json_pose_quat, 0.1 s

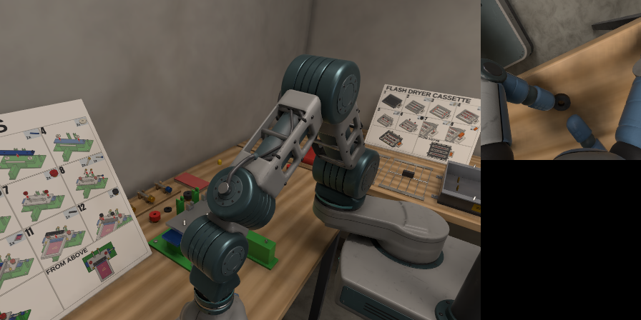R 277 434 -2, 0 0 -100, 94 33 0, 27, tips 0 -23 127, 124 0 138, 0 23 127, -124 0 138. Base. Camera 78 683 551, 50 -75 -44, -82 -57 5
{"arm": {"position": [0.277, 0.434, -0.002], "rotation": [0.000, -0.578, -0.816, 0.002], "gripper": 0.027, "thumb": [0.000, -0.023, 0.127], "index": [0.124, 0.000, 0.138], "middle": [0.000, 0.023, 0.127], "ring": [-0.124, 0.000, 0.138]}, "base": [0.000, 0.000, 0.000]}

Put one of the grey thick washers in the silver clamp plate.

{"arm": {"position": [0.277, 0.434, -0.011], "middle": [0.000, 0.023, 0.128]}}
